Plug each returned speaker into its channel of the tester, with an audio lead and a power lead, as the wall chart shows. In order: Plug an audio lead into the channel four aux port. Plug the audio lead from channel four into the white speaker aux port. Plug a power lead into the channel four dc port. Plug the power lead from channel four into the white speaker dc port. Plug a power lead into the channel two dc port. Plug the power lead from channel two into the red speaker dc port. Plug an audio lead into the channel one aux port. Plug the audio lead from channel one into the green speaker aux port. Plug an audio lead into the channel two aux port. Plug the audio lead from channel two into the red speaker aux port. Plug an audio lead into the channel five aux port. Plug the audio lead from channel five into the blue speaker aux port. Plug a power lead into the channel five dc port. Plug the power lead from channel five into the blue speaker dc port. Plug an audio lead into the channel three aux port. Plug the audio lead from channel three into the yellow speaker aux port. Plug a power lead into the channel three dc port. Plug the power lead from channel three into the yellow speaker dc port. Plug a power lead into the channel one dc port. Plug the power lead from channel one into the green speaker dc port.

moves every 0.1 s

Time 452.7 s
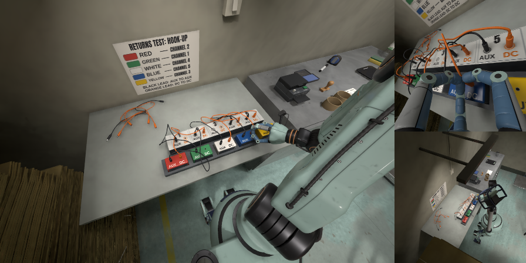C558 R569635338431548554558581503001t500496634i511507632m492505633e586524294

Rt500507495i494496495m508495494
Ri493496495
Rt500508494m509494493
Ri492495494m510494493
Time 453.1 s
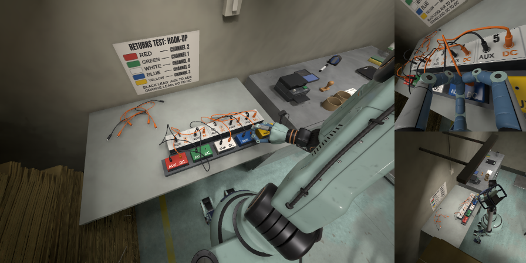C558 R569635338431548554558582502001t500496633i511507632m493505633e586524294

R499501499t500509494i491495494m510494492
R497502499t500509493i491494493m511493491
R498504499t500510493i490494492
R499506500m512493491
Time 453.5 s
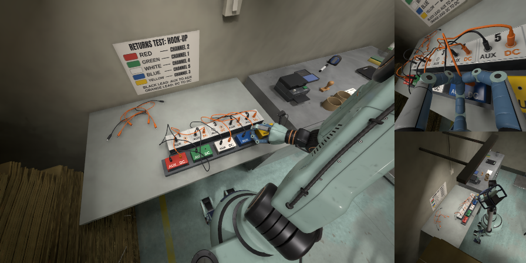C558 R568636338431548554558582502000t500496633i511506632m493504633e586524294

R500507500t500511492i489493491m513493490
R501508500m513492489
R501509500t500512491i487493490m514492489
R501510500t500513491m514493488
